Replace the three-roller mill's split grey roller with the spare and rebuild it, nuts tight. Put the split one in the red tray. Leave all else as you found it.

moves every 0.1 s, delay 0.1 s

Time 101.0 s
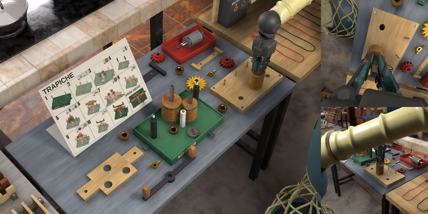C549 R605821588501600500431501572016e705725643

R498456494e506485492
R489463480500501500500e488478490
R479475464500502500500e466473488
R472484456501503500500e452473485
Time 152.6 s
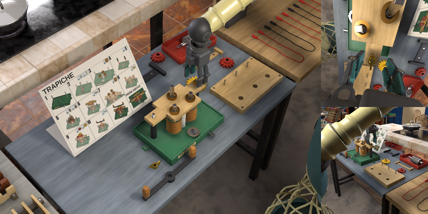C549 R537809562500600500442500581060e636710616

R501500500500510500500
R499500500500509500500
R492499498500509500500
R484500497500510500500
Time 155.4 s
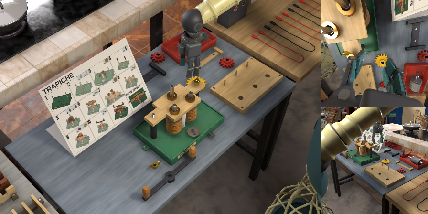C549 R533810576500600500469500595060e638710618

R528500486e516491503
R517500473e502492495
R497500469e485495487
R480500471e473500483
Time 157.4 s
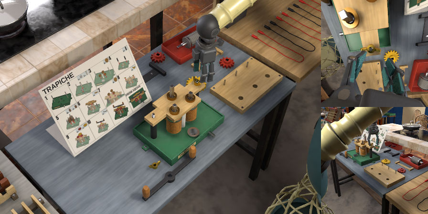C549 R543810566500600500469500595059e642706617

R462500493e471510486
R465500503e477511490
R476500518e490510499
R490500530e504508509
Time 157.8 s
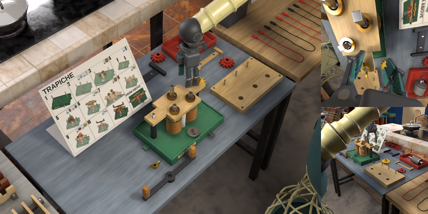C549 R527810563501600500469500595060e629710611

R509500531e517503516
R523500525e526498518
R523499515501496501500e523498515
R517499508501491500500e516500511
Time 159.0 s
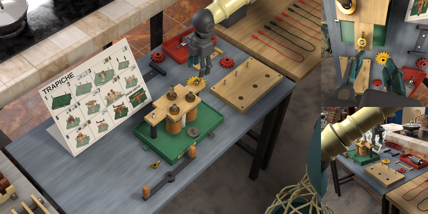C549 R541810575499600500443500582059e645711622

R499500489
R499500496500498500500
hold
hold
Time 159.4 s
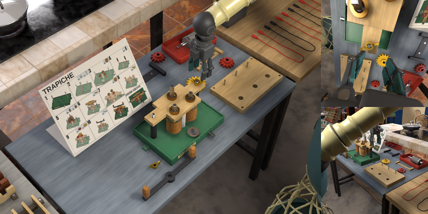C549 R541810572500600500436500577060e643712622

R499500492500496500500
R497500484500493500500
R489500476500495500500e483501490
R482500473e476502486
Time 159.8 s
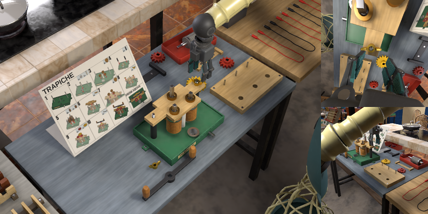C549 R541810569500600500432500573060e641712621

R490503480
R502506490
R507504498
hold
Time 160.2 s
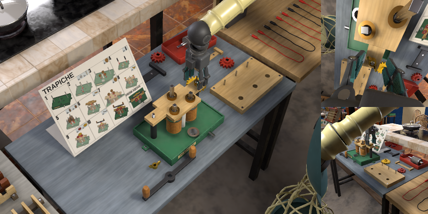C549 R537812560500600500431500572060e635712617

hold
R499500499500500500460
R500500500500500500460
R501501500500500500460
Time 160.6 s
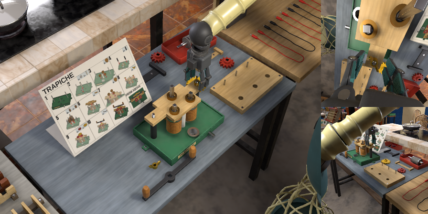C549 R538812560500600500431500572059e635712617

R500501500500500500460
R499500500500500500477
hold
hold
hold
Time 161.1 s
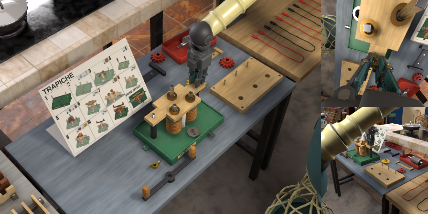C549 R538812560500600500431500572018e635712617

R500500499500507500500
R500500499500515500500
R500500499500518500500e501494496
R500500499500519500500
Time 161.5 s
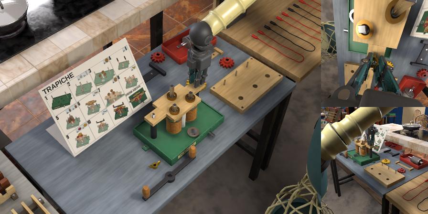C549 R538812560500600500442500582018e635711616

R500500499500519500500
R500500499500518500500
R500500499500518500500e500494496
R500500499500518500500
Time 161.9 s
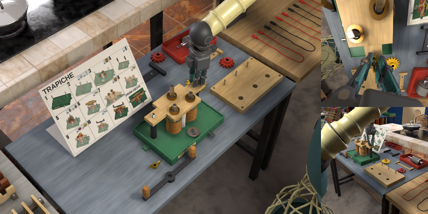C549 R538812560500600500467500594018e635707613

R500500499500518500500
R500500499500519500500
R500500499500519500500e500493494
R500500499500518500500
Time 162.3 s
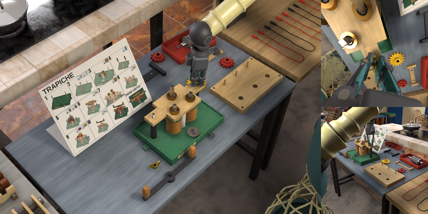C549 R538812560500600500494500600018e635704611

R500500499500514500500
R500500499500510500500
R500500499500509500500
R500500500500499500500
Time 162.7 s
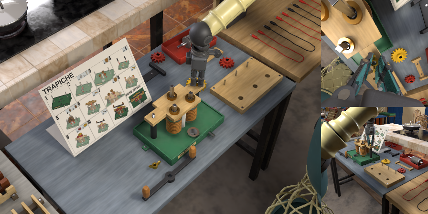C549 R538812560500600500510500599018e635702608

hold
hold
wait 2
R500500500500499500540
R500499500500499500540
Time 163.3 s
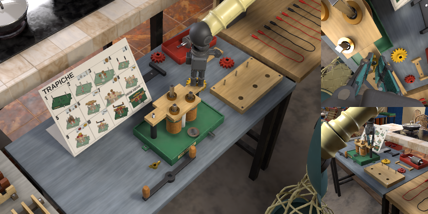C549 R538812561500600500509500600018e635701608

R500499500500499500540
R500499499500499500528
hold
R500500500500500500500
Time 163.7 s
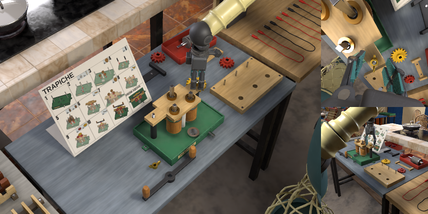C549 R538812560500600500508500600060e635701608

hold
hold
R500498499
R500486495500499500500
R499474488500498500484e504491495
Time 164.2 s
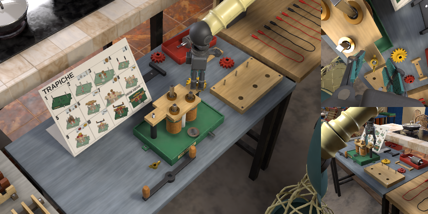C549 R538811560500600500508500600060e635701608

R497473474500495500500e497491489
R494481461500493500500e488492482
R490491453500492500500e479496478
R488498451500491500500e473500476
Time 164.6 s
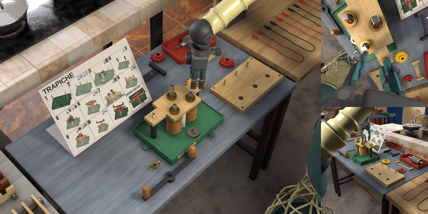C549 R536801547500600500500500600044e633697603

R485502451500490500500e470503475
R483502452500489500500e470506474
R479503453500490500500e470508473
R477503454499490500500e469511472
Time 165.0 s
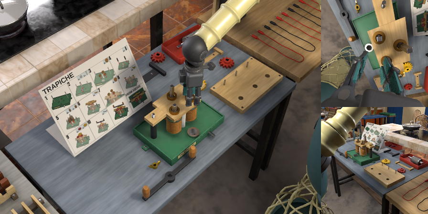C549 R529802526500600501484499599044e621698592

R474508458499490500500e468514472
R473514461500490501500e468518472
R472521464500491501500e468523473
R471525467499492501500e468526473
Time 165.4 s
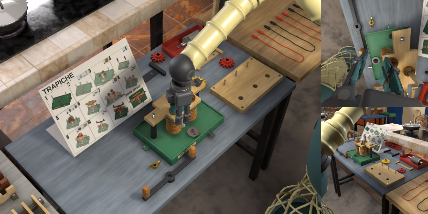C549 R517806508500600501469499595044e606704579

R469528470499492501500e469528473
R468529472500492501500e470530472
R468531474500492501500e472532472
R471533477500493501500e475533474
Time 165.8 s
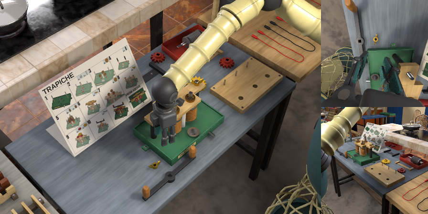C549 R503819495501600500458500591044e592717567

R480540486500496501500e481531483
R491546494500498501500e486528491
R497542499e491522497
R499532501
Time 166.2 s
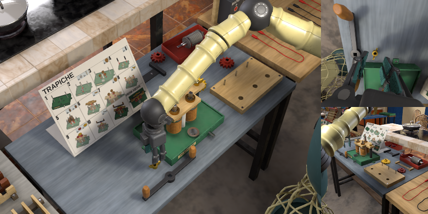C549 R496837489501600500452500588044e583731558

R500517502
R501505501
hold
hold
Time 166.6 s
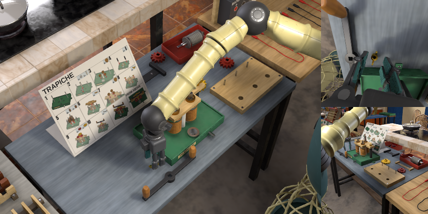C549 R496843489500600500452500588044e581735558

hold
hold
R500511500
R500521500499501500500
R500521500
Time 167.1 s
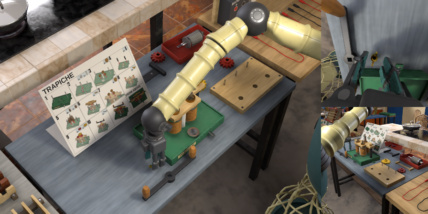C549 R496846489500600500453500588044e580736557

R500513501
R500505500e499505501
Re500503502
hold
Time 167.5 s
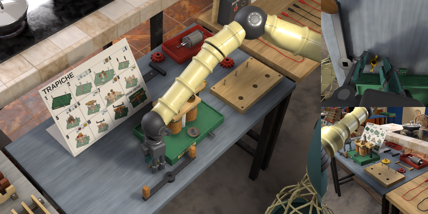C549 R496851489500600499453501588044e579740557

R501500500500500501460
R501500500500500501460
R500500500500500500460
hold
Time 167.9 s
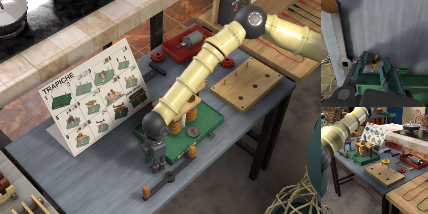C549 R496851489499600499453500588044e580740558

hold
hold
R500500500500500500462
hold
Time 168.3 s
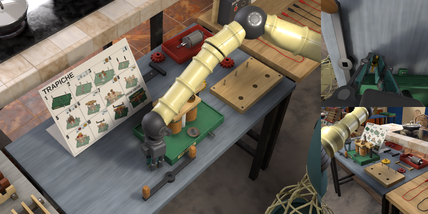C549 R496851489500600499453500588018e579740558

hold
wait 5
R500484500
R500466502500499500500e507481504
R500453507500495500500e511477510
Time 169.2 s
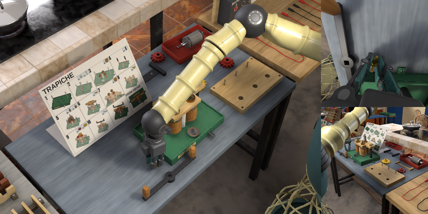C549 R495847489500600499453500588017e580738558

R501449513500491500500e512478515
R500447518500488500500e513478517
R499448520500485499500e514480517
R499452522500484499500e513485517
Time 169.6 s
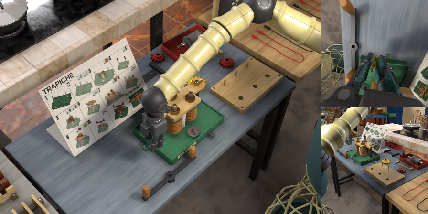C549 R495824496499600499440500580017e586728564

R499457524501483500500e513488518
R499468526501482500500
R499479527500481500500
R498487527500480499500
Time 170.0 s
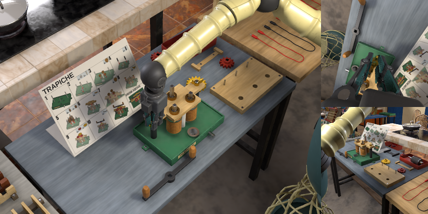C549 R495808506499600500421500561017e592722572

R498491527500481500500
R499495522500484500500e505506517
R500497517500488500500e503506513
R499500510501494500500e502503506
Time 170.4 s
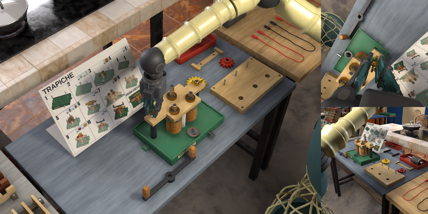C549 R495804517500600499408500538017e595724580

R500500503501498500500
hold
hold
R500500500
